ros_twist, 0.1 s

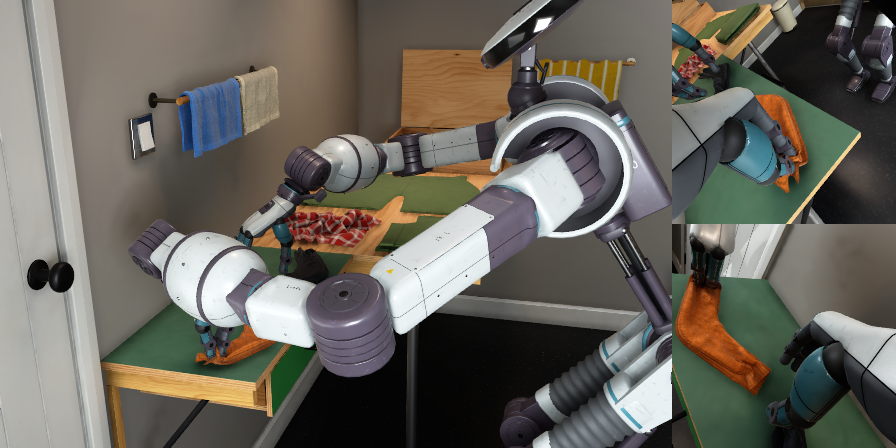R 712 25 872, 0 0 -100, 82 57 0, 61, tips 21 17 153, 30 99 154, 6 98 154. L 709 311 816, 3 7 -100, 37 92 8, 0, tips 21 -46 154, 31 -64 155, 7 -60 154. Base. Camera 110 1500 1491, 27 -91 -31, -96 -27 -2

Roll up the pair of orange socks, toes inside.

right_twist: {linear: {x: 0.000, y: 0.000, z: 0.000}, angular: {x: 0.00, y: 0.00, z: 0.00}}
right_gripper: {position: 0.061}
right_thumb: {thumb_x: 0.000, thumb_y: 0.000, thumb_z: 0.000}
right_index: {index_x: 0.000, index_y: 0.000, index_z: 0.000}
right_middle: {middle_x: 0.000, middle_y: 0.000, middle_z: 0.000}
left_twist: {linear: {x: -0.012, y: -0.009, z: 0.048}, angular: {x: 0.24, y: -0.09, z: -0.01}}
left_gripper: {position: 0.000}
left_thumb: {thumb_x: 0.000, thumb_y: 0.000, thumb_z: 0.000}
left_index: {index_x: 0.000, index_y: 0.000, index_z: 0.000}
left_middle: {middle_x: 0.000, middle_y: 0.000, middle_z: 0.000}
cmd_vel: {linear: {x: 0.000, y: 0.000}, angular: {z: 0.00}}
